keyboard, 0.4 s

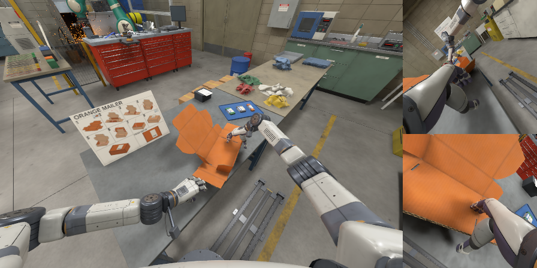R 220 633 551, 9 99 -12, -81 14 56, 96, tips 15 -9 123, 21 106 124, 4 107 125, -13 107 122, -28 105 102. L -13 616 239, 35 90 26, -72 44 -54, 47, tips 15 -16 124, 21 -78 125, 4 -78 125, -12 -78 122, -28 -80 109. Base. Head -2 45. Camera 1459, 0 70 71, 100 0 0

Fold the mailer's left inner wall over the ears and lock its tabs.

L> d23 r23 w32 i2 q7 l2 x1
